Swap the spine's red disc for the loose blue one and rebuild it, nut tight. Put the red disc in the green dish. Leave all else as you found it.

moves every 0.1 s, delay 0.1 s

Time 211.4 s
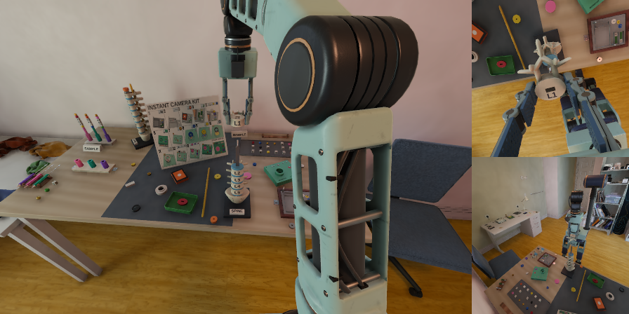C540 R500563375500600500600500496045e522511293

R500508501
R500516501
R500524500
R500526500500499500500
R500524500
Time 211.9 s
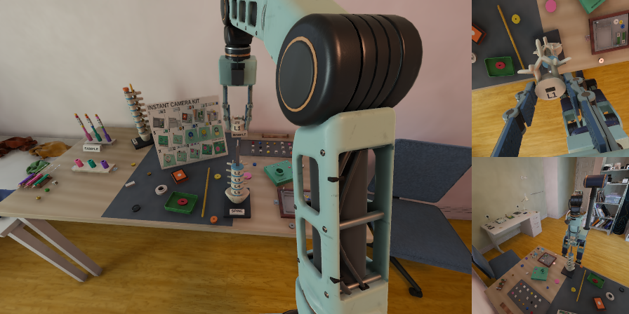C540 R500569376500600500600500496045e522510292

R500519500
R500513500
R500507500
R500503500
hold
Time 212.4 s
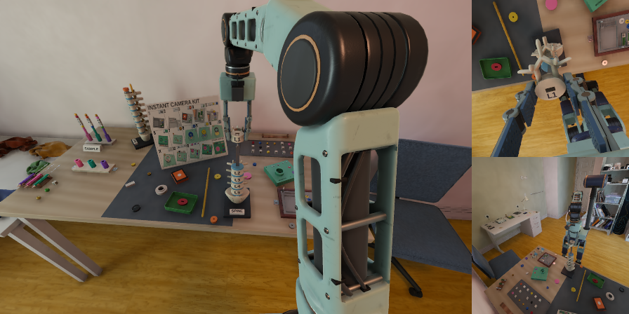C540 R500578376500600500600500497045e522510291

hold
hold
R500505501499500500500
R500510502498500500500
R500512502498500500500
R501511502499500500500
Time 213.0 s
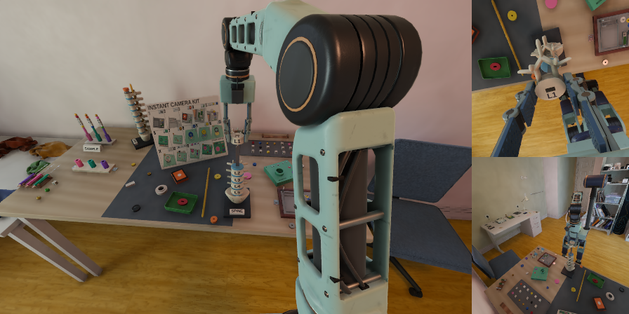C540 R500580376500600498600500497045e522511293

R501509502
R500507502500500500500
hold
hold
hold
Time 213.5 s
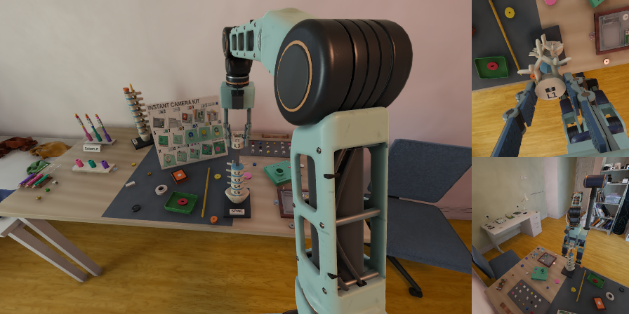C540 R500584376500600496600500497045e522511294

R500507501502500500500
R500515500503500500500
R500524500
R500530500501500500500
R500532500
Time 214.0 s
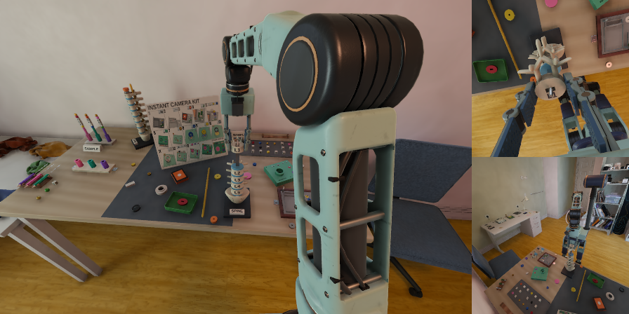C540 R500590376500600499600500497045e522510292

R500529500
R500524500
R500519500
R500512500
R500507500
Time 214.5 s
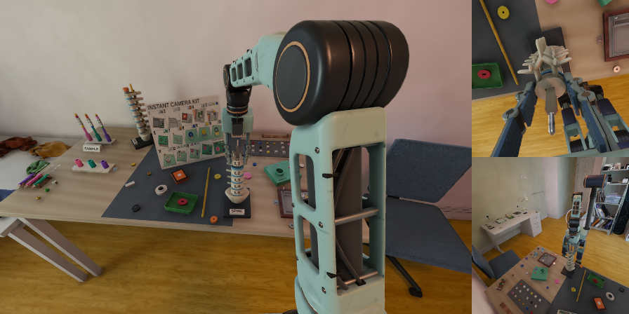C540 R500605376500600500600500497045e522511294

R500503500
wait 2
R500501500
R500503500
R500500500
hold
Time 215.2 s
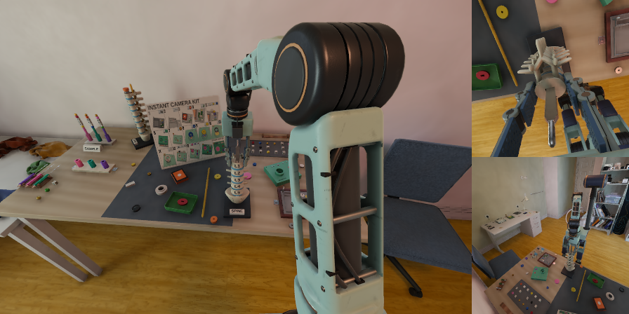C540 R500607376500600500600500497045e521512295

hold
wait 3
R500500500500500500514
hold
hold
hold
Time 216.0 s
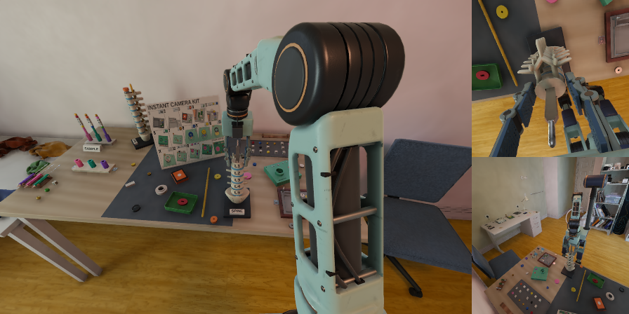C540 R500607376500600500600500497056e521512295

hold
R500496500
R500489500
R500482502
R500479506500500500503
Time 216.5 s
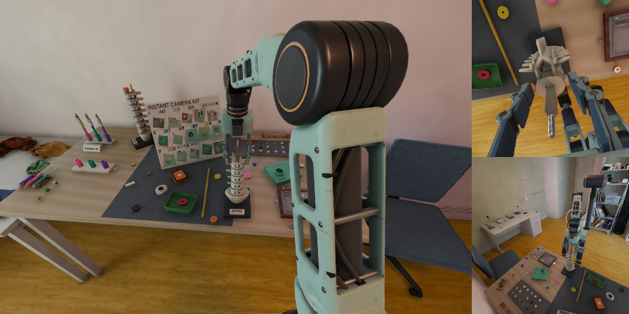C540 R500605376500600500600500497059e522511294

R504477516
R509477527500501500500
R519480529
R529487522
R540494510500501500500
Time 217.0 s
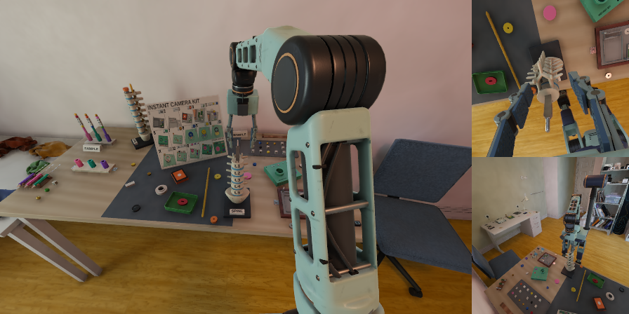C540 R506592386500600500600500496062e522515300

R547502499
R550509491
R549514486
R547517483500501500500
R545519481
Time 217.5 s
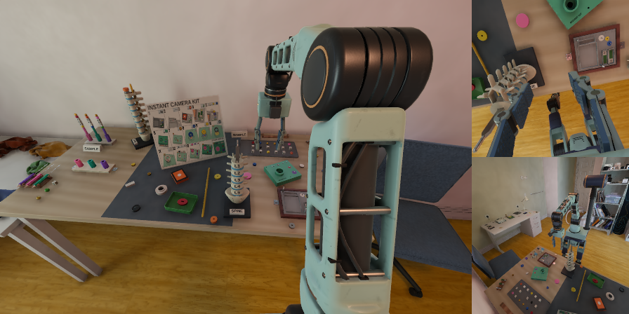C540 R531596383500600500600500496062e530513298

R545521480
R543522480
R543524480
R543524480500501500500
R542526480
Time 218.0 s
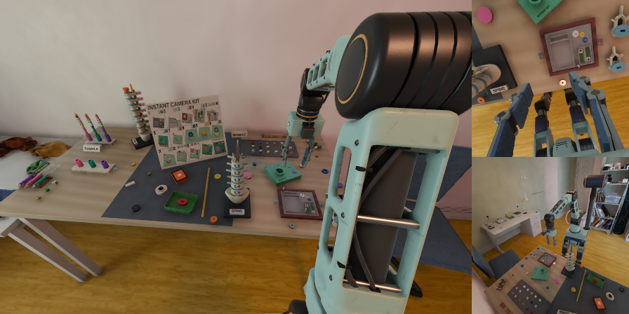C540 R555608372500600500600500495062e537510292

R541527480
R540529481500501499500
R540529481
R540530481
R540531481
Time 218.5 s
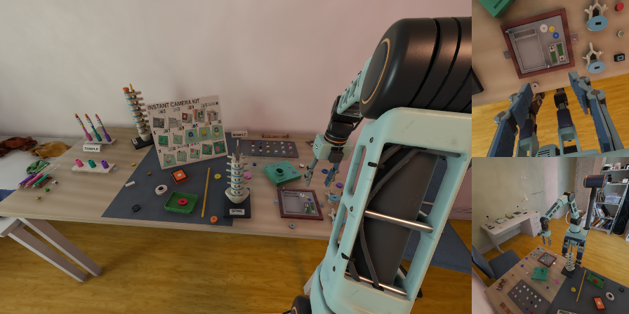C540 R577623362500600500600500493062e544511292

R539532482
R537532483
R536533485500501500500
R534533486
R529530488
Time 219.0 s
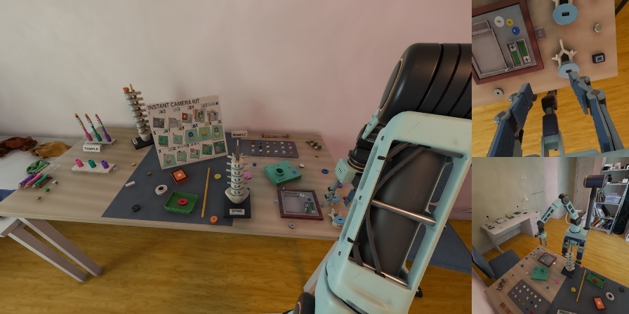C540 R597641352499600500600501492062e555516297

R520525491
R512520495
R505514499
R500508500
R499503500
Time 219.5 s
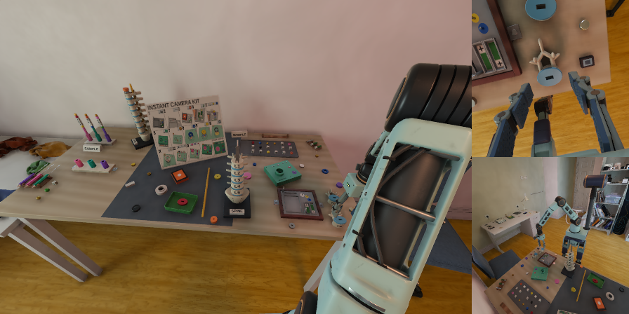C540 R605652349500600500600500492062e563522301

hold
hold
R500505500
R499512500
R499516500
